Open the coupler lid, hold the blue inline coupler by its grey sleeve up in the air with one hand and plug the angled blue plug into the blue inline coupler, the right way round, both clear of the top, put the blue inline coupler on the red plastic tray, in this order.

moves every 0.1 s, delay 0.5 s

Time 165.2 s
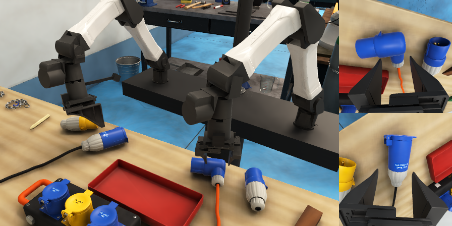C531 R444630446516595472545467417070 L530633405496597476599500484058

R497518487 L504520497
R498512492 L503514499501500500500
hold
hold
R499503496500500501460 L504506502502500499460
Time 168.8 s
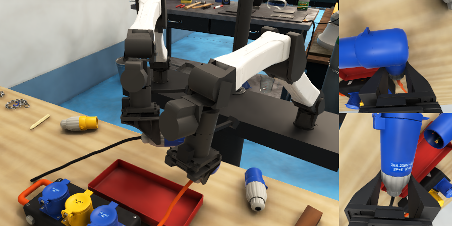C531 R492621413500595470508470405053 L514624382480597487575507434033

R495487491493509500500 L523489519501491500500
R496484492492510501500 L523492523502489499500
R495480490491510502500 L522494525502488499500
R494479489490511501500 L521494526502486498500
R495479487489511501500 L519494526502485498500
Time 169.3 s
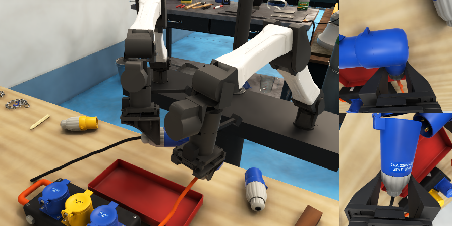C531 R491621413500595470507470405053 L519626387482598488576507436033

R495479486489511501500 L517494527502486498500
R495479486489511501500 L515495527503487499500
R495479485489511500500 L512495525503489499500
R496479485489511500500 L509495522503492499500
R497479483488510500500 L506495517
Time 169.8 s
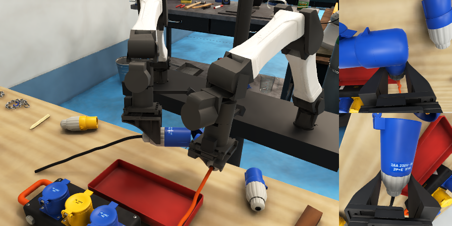C531 R492622416497596472498472404053 L527625393485598485587506451033

hold
L502495512503500500500
hold
hold
L499498515499501503500
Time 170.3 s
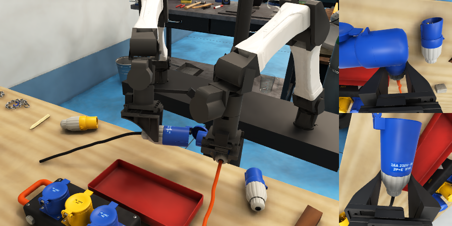C531 R491622418493596473490472405053 L531625399489598483595505468033

R499478479489504499500 L496502518497500506500
R506477478488503497500 L487502518498499508500
R513476478488502495500 L480499514501497508500
R512477478488502494500 L478496510
R510477478 L481496510
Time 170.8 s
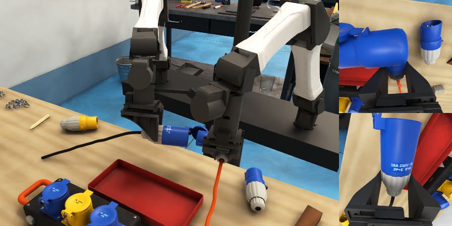C531 R491622419492596472489471405053 L532625400490598483595505470033

L482496509
L483497508502500503500
L485497508
hold
hold
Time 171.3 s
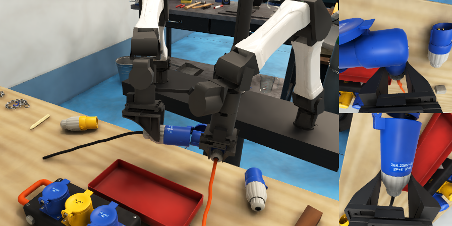C531 R493622419495596472489472405053 L527626403483596478596511473033

hold
R505478479489503497500 L491496508502500502500
R504479480489503498500 L493495508502499500500
L496494510502496500500
R503479480 L497493512502494501500
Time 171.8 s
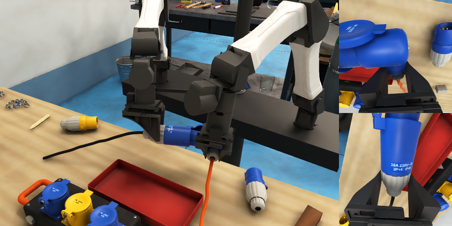C531 R493622418494596472489471405053 L525626403484596478596510474033

L494494512502493501500
L491496511502493501500
L491496510502495501500
hold
hold
hold
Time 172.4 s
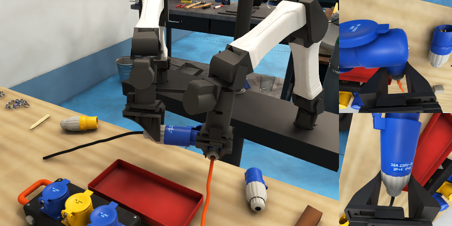C531 R493622418494596472489471405053 L525626404486596478597509478033

R506479481489503497500 L489496507502500503500
R517481484490500494500 L478493506502499508500
R529483486492497491500 L466490505502497514500
R541481485491496488500 L453485505502496519500
R553477482490495484500 L440480505502495525500
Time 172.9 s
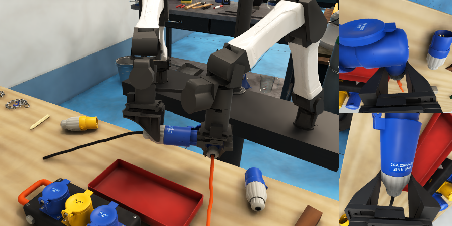C531 R493622418494596472489471405053 L525625405489597477598508484033

R562475481489495481500 L428473506502495529500
R575472479489493477500 L415467507503495535500
R585469479488491474500 L404459509504495541500
R586468480488490473500 L399452510504496544500
R586467480 L397450511504496545500
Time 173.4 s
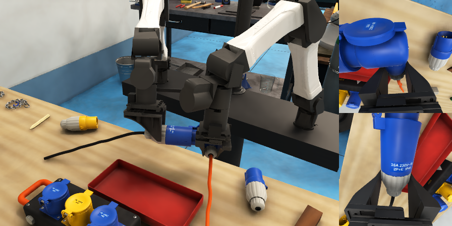C531 R495622418496596471490471405053 L523625405487596477599510486033

L398449511
R586467479487489472500
hold
hold
hold
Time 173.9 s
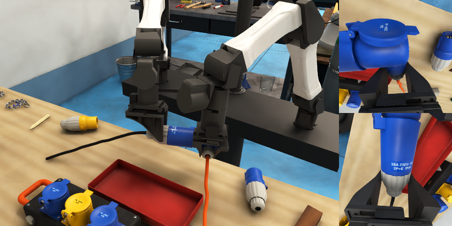C531 R496621418496596471489470405053 L521625405485596477599512488033

hold
R576472480488490476500 L415458509503496538500
R566476482490491479500 L430467506502497531500
R553480484491493484500 L445475504501497524500
R540484486493495488500 L460481502501498517500
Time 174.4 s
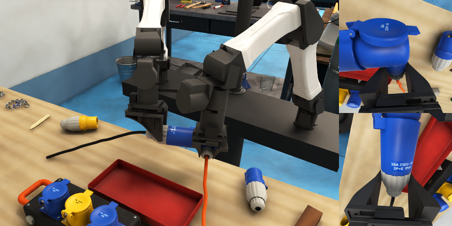C531 R496621418496596471488471405053 L520625405485596477599512488033

R526488489494496493500 L475487501500499510500
R512491491496497498500 L490493501500500504500
R497494493497500502500 L505498502500501497500
R486495494498502505500 L516501502500502492500
R491495494498501504500 L510500502500502494500
R499493493497499501500 L501498500499501498500
R501493493497499500500 L499498500499501499500
hold
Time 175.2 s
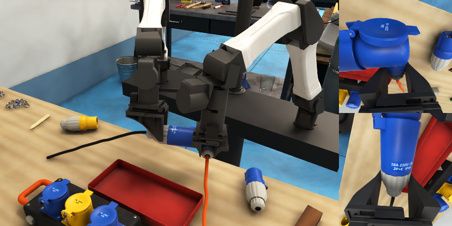C531 R495622418494596472488472405053 L522625405488597477599509487033

hold
R503489490495499499500 L500495500499500500523
R506485488493499497500 L500491501
R506484488 L501483502498500500500
R505484487 L503473504
R501485484493500497500 L506459506
R496486477492502497500 L510450507
R487487463490504497500 L523454506499500502500
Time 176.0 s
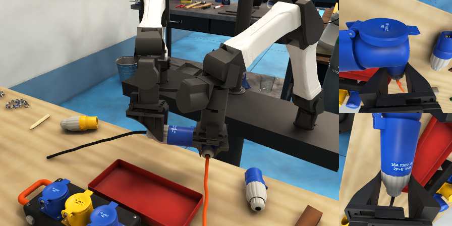C531 R495622418494596472488472405053 L522625405488597477599509487042

R477489450488506497500 L538464505500500501500
R470491442487508497500 L547473503
R467492440487509497500 L552480500
R467494440487510497500 L548485499
R469496442487509497500 L540488500
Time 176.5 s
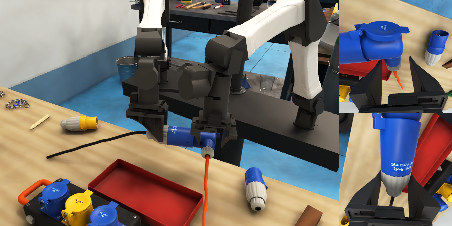C531 R494622417494596472487472405053 L525616407489597477599508487056

R472497448488508497500 L527492502
R477496455489506497500
R486492467 L507498502
R493487477491503498500
hold
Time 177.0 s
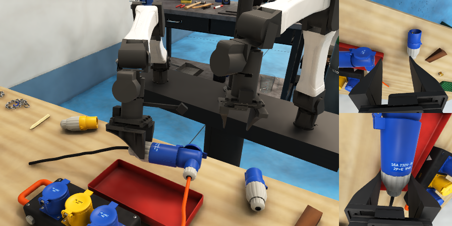C531 R482625400491594466478465409053 L542604407489596476599509487056

hold
R502490483491498496500
R504498480490495495500
R505507481491494495500
R504513486493496495500
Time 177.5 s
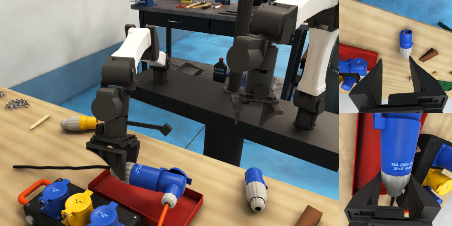C531 R473630388488592462471460413053 L548602406489596476599508487056

R503512489
R502509489
R502504488
R502500488
R502499491
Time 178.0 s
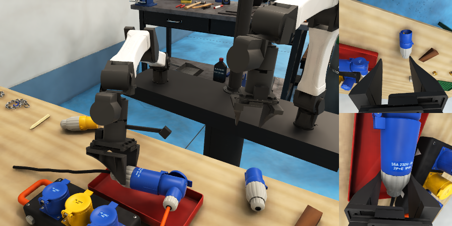C531 R473635387492591460474459412053 L548602406489596476599508487056

R501498493
hold
hold
hold
hold
